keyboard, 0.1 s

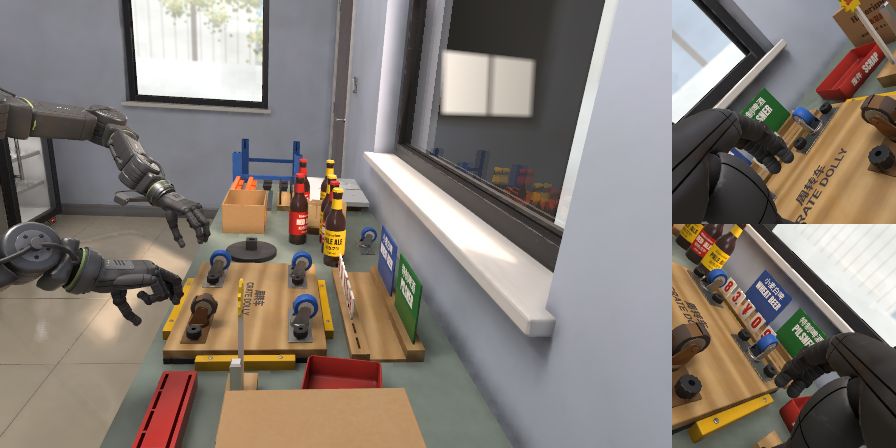R -265 367 630, 30 93 22, 75 -37 55, 50, tips 13 8 104, 20 71 105, 5 71 105, -8 34 56, -18 33 50. L -299 366 929, 34 93 -16, -85 37 37, 49, tips 12 -8 105, 20 -70 105, 5 -71 105, -8 -34 56, -18 -33 50. Base. Camera 519, 2 31 95, 100 -6 0

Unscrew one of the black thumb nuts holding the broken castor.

L> d10 f15 s18 i2 j3
